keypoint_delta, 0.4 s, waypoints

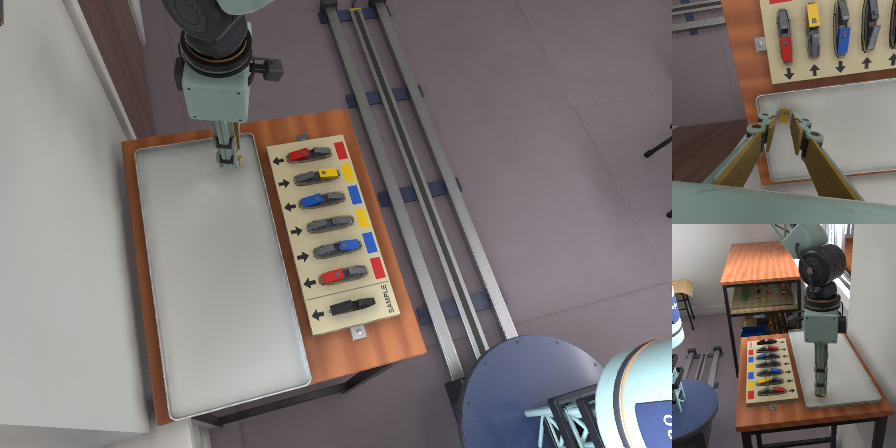R -92 754 469, -1 100 0, 0 0 -100, 28. Base. Camera 805, 12 91 40, 99 -13 0

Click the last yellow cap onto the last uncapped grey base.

R500519500 B500500500
